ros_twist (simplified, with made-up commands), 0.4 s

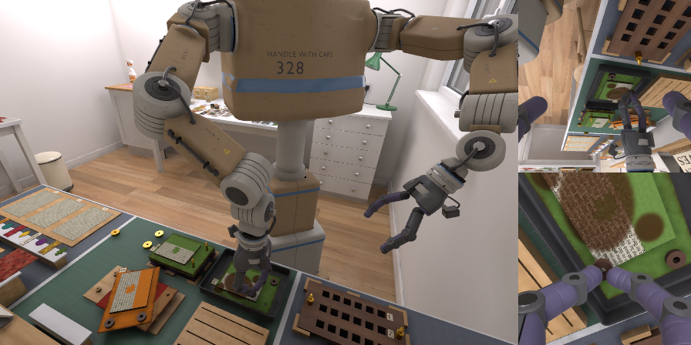R 374 -240 46, 1 0 -100, -34 94 0, 3, tips 0 -10 146, 0 9 145. L 413 36 196, -21 -53 -82, 93 -37 0, 95, tips 0 56 146, 0 -55 147. Base. Camera 735 -343 560, -84 26 -48, 29 96 1

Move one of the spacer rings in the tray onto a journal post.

right_twist: {linear: {x: -0.110, y: -0.123, z: 0.009}, angular: {x: 0.00, y: 0.00, z: 0.00}}
right_gripper: {position: 0.000}
right_thumb: {thumb_x: 0.000, thumb_y: 0.000, thumb_z: 0.000}
right_index: {index_x: 0.000, index_y: 0.000, index_z: 0.000}
left_twist: {linear: {x: 0.000, y: -0.001, z: 0.000}, angular: {x: 0.00, y: 0.00, z: 0.00}}
left_gripper: {position: 0.095}
left_thumb: {thumb_x: 0.000, thumb_y: 0.000, thumb_z: 0.000}
left_index: {index_x: 0.000, index_y: 0.000, index_z: 0.000}
cmd_vel: {linear: {x: 0.000, y: 0.000}, angular: {z: 0.000}}
